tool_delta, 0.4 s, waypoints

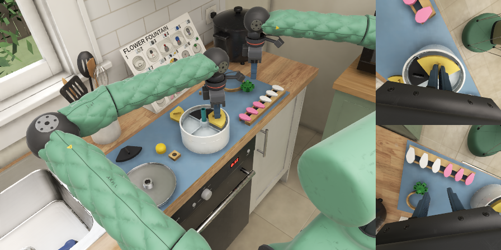R 194 641 994, 0 100 0, -16 0 -99, 43. L 38 678 804, 0 100 0, 3 0 -100, 5. Camera 799, -6 67 74, 100 10 0

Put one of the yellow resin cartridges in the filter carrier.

R500500500 L500498517501499500495
